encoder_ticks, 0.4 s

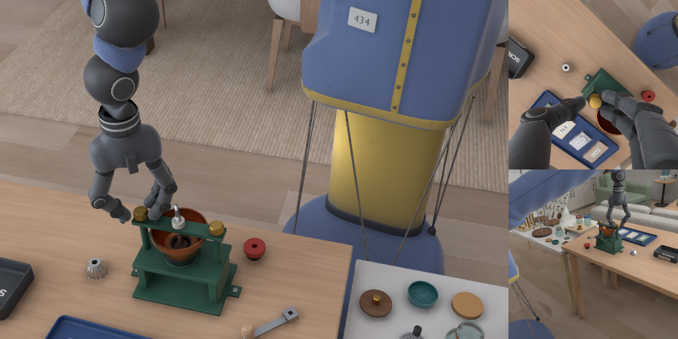R joints 125 39 -120 105 -76 24 15, 755 -257 186, -1 1 -100, -73 68 1, 25, tips 0 -25 176, 15 24 178, -15 23 178. Torso joints 526. Camera 1332 227 925, -68 -31 -67, -41 91 0
3467,2493,679,3241,1178,2318,2215,25,0,-25,176,15,24,178,-15,23,178,526

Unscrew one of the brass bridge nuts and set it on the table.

3446,2505,717,3245,1148,2301,2735,25,0,-24,176,15,24,178,-15,23,178,526
